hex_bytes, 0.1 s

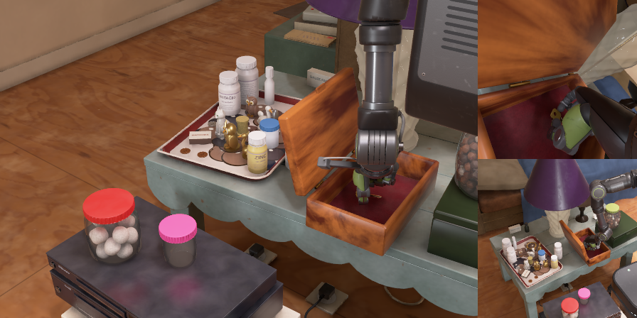R 231 736 1005, 1 100 -1, 23 0 97, 10, tips 19 33 97, 21 67 98, 7 50 61, -12 48 55, -26 45 51. Camera 1190, -1 54 84, 100 3 0

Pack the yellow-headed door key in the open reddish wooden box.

7FF7FF858800800800FFF800800800800800800800800800800800800800800800
